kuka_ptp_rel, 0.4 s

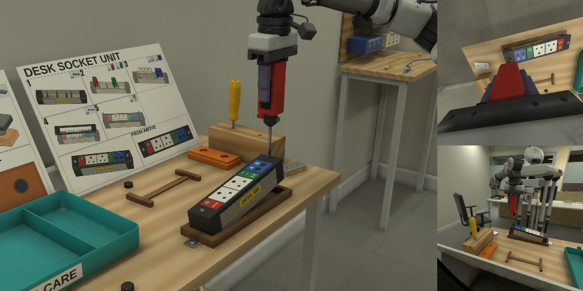R joints 35 109 -70 102 -67 104 -128, 668 153 1027, 0 0 -100, -36 93 0, 42. Torso joints 543. Base. Camera -115 748 1281, 80 -48 -35, -51 -86 1

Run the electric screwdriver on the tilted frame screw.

PTP_REL {A1 -0.21, A2 0.21, A3 -0.07, A4 -0.30, A5 0.01, A6 0.17, A7 0.18}
GRIP(32.9)
